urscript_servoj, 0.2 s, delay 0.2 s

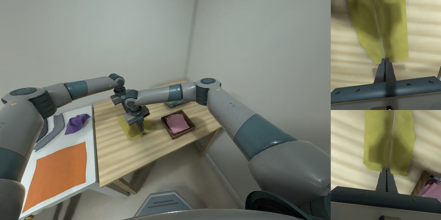R joints 80 3 -97 89 79 -82 56, 546 101 55, 0 0 -100, 52 -85 0, 2. L joints 83 29 -98 74 -93 76 -103, 716 207 54, 1 0 -100, -52 85 0, 2. Torso joints 733. Base. Camera 137 -8 658, 68 -8 -73, -11 -99 0
servoj([1.3895, 0.0564, -1.6949, 1.5541, 1.3849, -1.4339, 0.9732]) # right
rq_move(251) # right
servoj([1.4432, 0.5037, -1.7152, 1.2861, -1.6295, 1.3350, -1.7918]) # left
rq_move(251) # left
set_torso([0.733])
set_base([0.000, 0.000, 0.0000])

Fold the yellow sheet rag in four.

servoj([1.4669, 0.0536, -1.6501, 1.6118, 1.4606, -1.4916, 1.0184]) # right
rq_move(249) # right
servoj([1.5176, 0.5455, -1.6906, 1.3682, -1.5863, 1.4157, -1.7554]) # left
rq_move(249) # left
set_torso([0.732])
set_base([0.000, 0.000, -0.0002])
